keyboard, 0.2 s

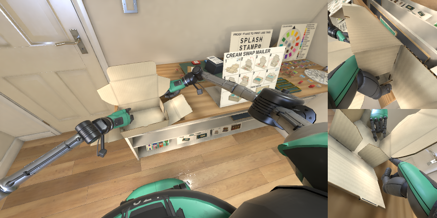R 44 483 482, -25 96 11, -95 -22 -23, 0, tips 28 80 86, 26 141 100, 5 40 64, -10 38 59, -21 36 56. L -207 488 333, -32 63 70, -94 -12 -32, 25, tips 18 -23 124, 15 -92 125, 6 -33 86, -10 -35 97, -28 -89 109. Base. Head -14 45. Camera 1308, 2 78 63, 100 -3 0

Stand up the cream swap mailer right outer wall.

R> index 1 1 -2 little -1 1 -1 L> x3
